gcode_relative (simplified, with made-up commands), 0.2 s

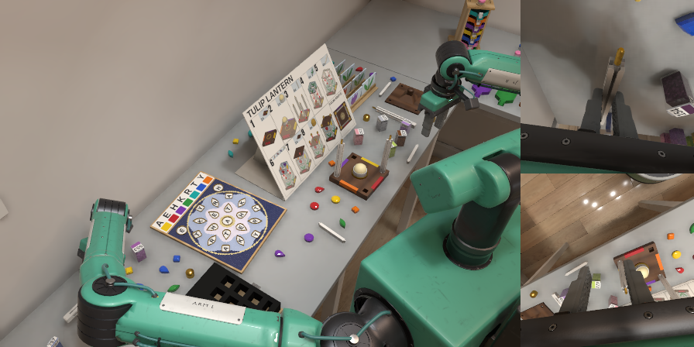R 404 -388 263, -1 0 -100, 0 100 0, 41. L 644 509 51, -17 48 -86, -95 -31 1, 13. Base. Camera -142 580 1176, 55 -41 -73, -60 -80 -1

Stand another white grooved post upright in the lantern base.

T1 G91 G1 X-0.4 Y0.1 Z0.2
T2 G91 G1 X-5.3 Y-22.0 Z45.7 A0.0 B0.0 C0.0 S0.1
